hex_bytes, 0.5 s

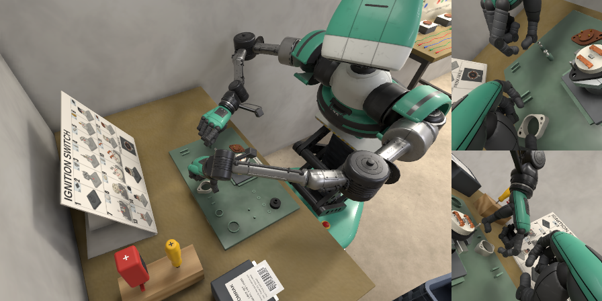R -59 654 612, -45 79 -42, -30 -57 -76, 3, tips 18 34 107, 18 60 108, 7 44 74, -10 40 66, -21 39 59. L -55 701 501, -4 100 -3, 53 0 -85, 28, tips 16 -17 107, 16 -77 108, 7 -43 75, -10 -40 66, -21 -39 60. Base. Camera 745, 0 74 67, 100 0 0

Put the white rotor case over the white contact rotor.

800800800800800800FA28008008008008008008008008008008008008008008007A78008718057DA804B6A800800800800800800800800800800800800800800800800800800
